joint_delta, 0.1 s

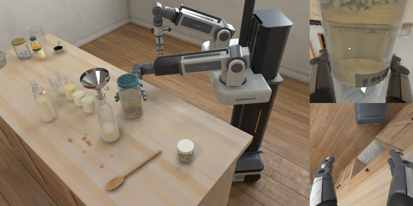R joints 0 113 5 0 -113 -90, 441 -170 1055, 0 0 -100, 0 100 0, 126, tips 0 -75 146, 12 74 147, -12 74 147. L joints -11 81 126 -87 -91 9, 619 305 1032, 16 99 -5, -99 16 0, 126, tips 0 74 146, 12 -74 147, -12 -75 147. Torso joints 623. Camera 481 1356 1899, 1 -75 -66, -100 4 -7

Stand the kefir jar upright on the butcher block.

L485500501502485501500t500500500i500500500m500501500
